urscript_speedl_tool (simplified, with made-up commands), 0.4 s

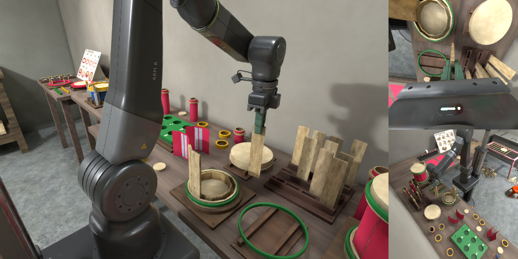R 192 304 613, 0 100 0, 56 0 83, 7. Base. Camera 1401, -1 44 90, 100 2 0

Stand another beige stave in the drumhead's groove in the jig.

speedl(in_tool([0.134, -0.239, 0.031, -0.01, -0.01, -0.40]), a=5)
rq_move(254)
set_base([0.000, 0.000, 0.000])
